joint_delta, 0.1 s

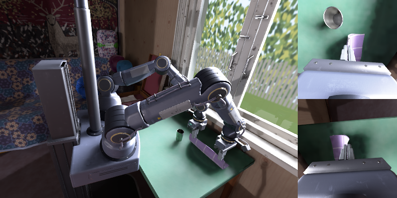R joints 8 54 -1 77 -26 48 -91, 565 -270 76, 0 0 -100, -98 -18 0, 2. L joints -22 74 14 64 -38 58 -28, 530 -88 76, 0 1 -100, 98 18 0, 2. Torso joints 547. Base. Camera -11 -650 669, 33 83 -45, 94 -34 6

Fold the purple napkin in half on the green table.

R504498495528494474505498 L496501495524496479516498 B500500500
